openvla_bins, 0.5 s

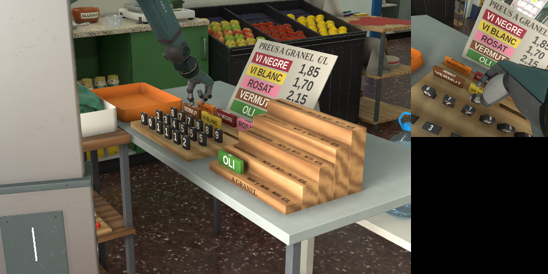R -26 -119 1934, -17 82 55, 88 -13 45, 12, tips 15 28 124, 15 66 125, 7 43 74. Base. Camera 1398, -1 -95 -33

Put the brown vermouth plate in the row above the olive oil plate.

115 120 192 141 125 135 32 128 128 128 128 128 128 128 128 128 128 128 128
